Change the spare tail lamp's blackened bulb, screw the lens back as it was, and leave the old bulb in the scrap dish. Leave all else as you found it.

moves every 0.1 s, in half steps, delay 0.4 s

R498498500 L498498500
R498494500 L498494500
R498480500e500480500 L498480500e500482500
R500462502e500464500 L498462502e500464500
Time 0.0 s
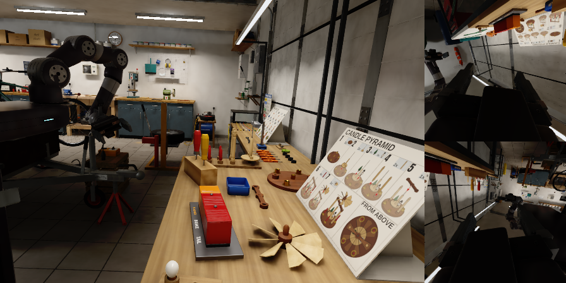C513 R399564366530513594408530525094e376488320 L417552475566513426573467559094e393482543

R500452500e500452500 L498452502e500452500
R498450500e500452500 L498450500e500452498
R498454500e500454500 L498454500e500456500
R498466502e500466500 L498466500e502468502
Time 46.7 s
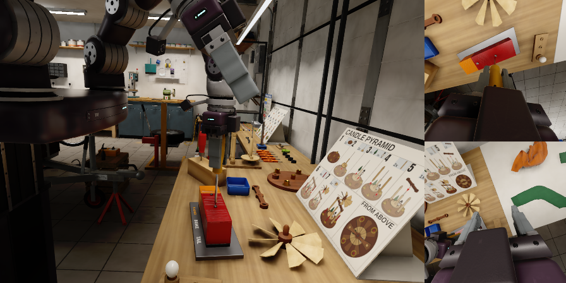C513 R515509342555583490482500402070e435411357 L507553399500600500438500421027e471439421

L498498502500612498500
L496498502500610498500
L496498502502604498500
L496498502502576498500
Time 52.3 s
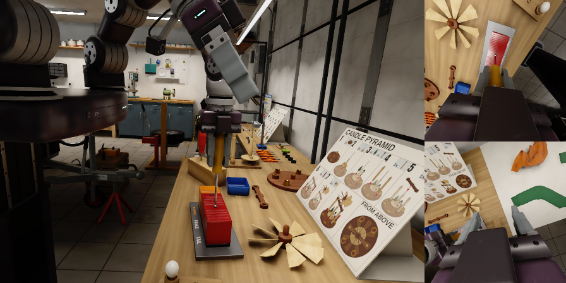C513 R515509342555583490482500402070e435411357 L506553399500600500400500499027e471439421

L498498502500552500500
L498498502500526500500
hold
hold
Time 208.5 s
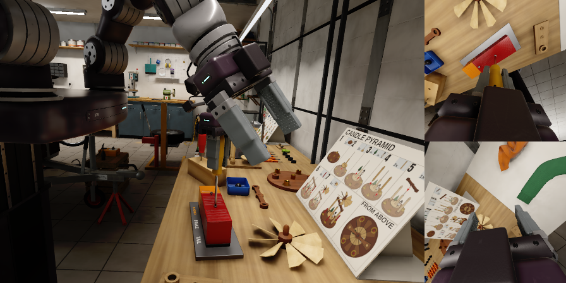C513 R524523332560579484440531426084e442429353 L506554400500600500424500435027e470442422

L498504502502616498500
L498504502502616498500
L498504502502614498500
L498504502502616498500
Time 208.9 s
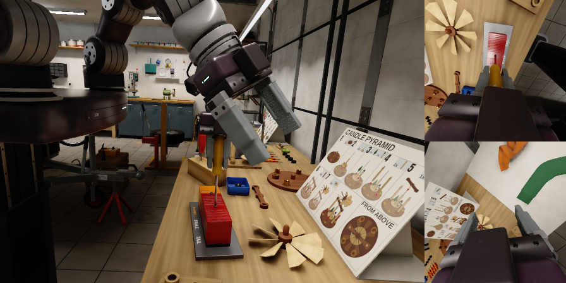C513 R524523332560579484440531426084e442429353 L506554400500600500401500513027e470442422

L500504502502616498500
L500504502502616500500
L498504502500616498500
L498502502500606498500
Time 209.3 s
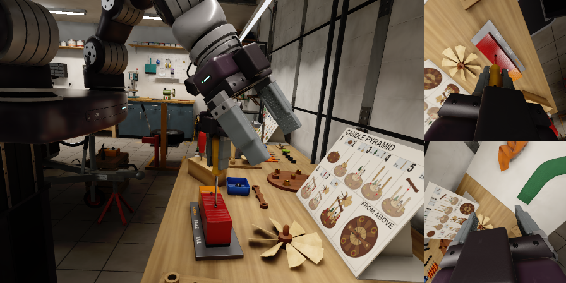C513 R524523332560579484440531426084e442429353 L506554400500600500444500583027e470442422

L498498502500562498500
L498492502500510500500
L498490502500454500500
L498494502500410500500
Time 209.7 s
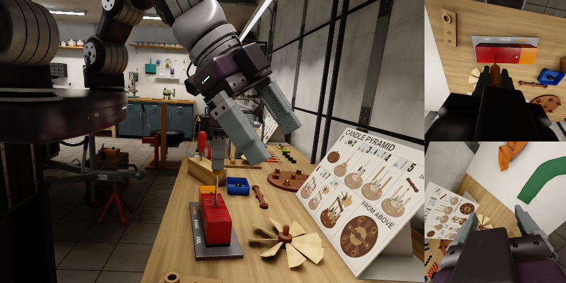C513 R524523332560579484440531426084e442429353 L506554399500600500521500598027e470442422

L496498502500392500500
L496498502500388500500
L498498502498388500500
L498498502498388500500
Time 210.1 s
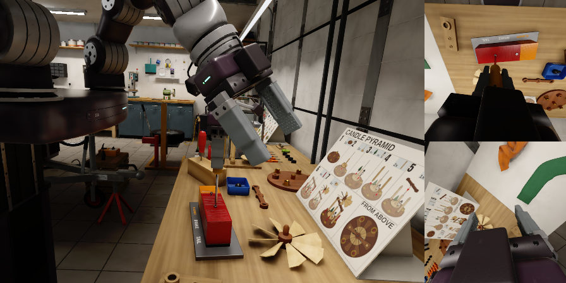C513 R525523332560579484440531426084e442429353 L507553400500600500505500600027e469441423

L498498502498386502500
L498498502500386502500
L498498502500388502500
L496498502498388500500
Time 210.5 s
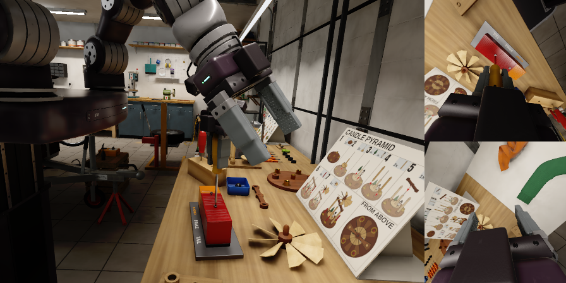C513 R524523332560579484440531426084e442429354 L506553400500600500423500564027e469441423

L496498502498386500500
L496498502498386500500
L498498500500388502500
L498498500498388502500
